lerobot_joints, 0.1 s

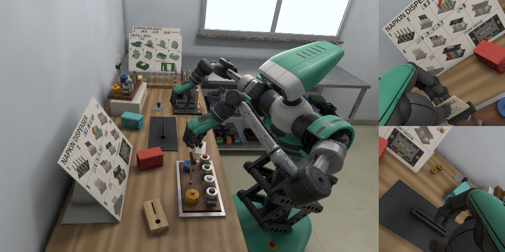R joints 147 82 -104 129 77 -88 60, 487 -299 172, 0 1 -100, 97 -26 0, 25, tips 15 27 124, 24 67 126, 7 67 125, -10 40 66, -21 39 60. L joints 107 34 -59 105 66 -94 49, 570 53 217, 3 -5 -100, -97 26 -5, 0, tips 15 -41 124, 23 -56 125, 6 -56 125, -10 -42 56, -22 -42 51. Torso joints 112. Base. Camera 899 716 751, -35 -77 -53, -92 38 7
{"right_j1.pos": 147.1, "right_j2.pos": 82.3, "right_j3.pos": -103.6, "right_j4.pos": 129.3, "right_j5.pos": 77.4, "right_j6.pos": -87.6, "right_j7.pos": 60.3, "right_grip.pos": 26, "right_thumb_x.pos": 15.1, "right_thumb_y.pos": 27.0, "right_thumb_z.pos": 124.2, "right_index_x.pos": 24.2, "right_index_y.pos": 66.7, "right_index_z.pos": 125.7, "right_middle_x.pos": 6.5, "right_middle_y.pos": 67.1, "right_middle_z.pos": 124.9, "right_ring_x.pos": -10.0, "right_ring_y.pos": 40.1, "right_ring_z.pos": 66.2, "right_little_x.pos": -21.2, "right_little_y.pos": 38.8, "right_little_z.pos": 59.6, "left_j1.pos": 106.8, "left_j2.pos": 34.4, "left_j3.pos": -58.6, "left_j4.pos": 105.3, "left_j5.pos": 66.1, "left_j6.pos": -93.6, "left_j7.pos": 48.8, "left_grip.pos": 0, "left_thumb_x.pos": 14.7, "left_thumb_y.pos": -41.2, "left_thumb_z.pos": 124.0, "left_index_x.pos": 23.1, "left_index_y.pos": -55.5, "left_index_z.pos": 125.4, "left_middle_x.pos": 5.7, "left_middle_y.pos": -55.7, "left_middle_z.pos": 124.8, "left_ring_x.pos": -10.4, "left_ring_y.pos": -42.0, "left_ring_z.pos": 56.3, "left_little_x.pos": -21.9, "left_little_y.pos": -41.8, "left_little_z.pos": 51.1, "t1.pos": 112.3, "forward.pos": 0.0, "left.pos": 0.0, "turn_left.pos": 0.0}

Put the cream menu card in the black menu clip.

{"right_j1.pos": 147.1, "right_j2.pos": 82.2, "right_j3.pos": -103.6, "right_j4.pos": 129.3, "right_j5.pos": 77.4, "right_j6.pos": -87.7, "right_j7.pos": 60.3, "right_grip.pos": 26, "right_thumb_x.pos": 15.0, "right_thumb_y.pos": 27.0, "right_thumb_z.pos": 124.2, "right_index_x.pos": 24.2, "right_index_y.pos": 66.7, "right_index_z.pos": 125.7, "right_middle_x.pos": 7.3, "right_middle_y.pos": 67.4, "right_middle_z.pos": 124.9, "right_ring_x.pos": -10.1, "right_ring_y.pos": 40.2, "right_ring_z.pos": 65.6, "right_little_x.pos": -20.9, "right_little_y.pos": 38.8, "right_little_z.pos": 59.7, "left_j1.pos": 106.1, "left_j2.pos": 34.8, "left_j3.pos": -58.8, "left_j4.pos": 105.9, "left_j5.pos": 65.7, "left_j6.pos": -93.1, "left_j7.pos": 49.0, "left_grip.pos": 0, "left_thumb_x.pos": 14.7, "left_thumb_y.pos": -52.2, "left_thumb_z.pos": 120.0, "left_index_x.pos": 21.9, "left_index_y.pos": -48.9, "left_index_z.pos": 123.1, "left_middle_x.pos": 6.3, "left_middle_y.pos": -50.3, "left_middle_z.pos": 122.1, "left_ring_x.pos": -10.4, "left_ring_y.pos": -43.0, "left_ring_z.pos": 55.3, "left_little_x.pos": -21.2, "left_little_y.pos": -41.0, "left_little_z.pos": 51.6, "t1.pos": 112.3, "forward.pos": 0.0, "left.pos": 0.1, "turn_left.pos": 0.0}
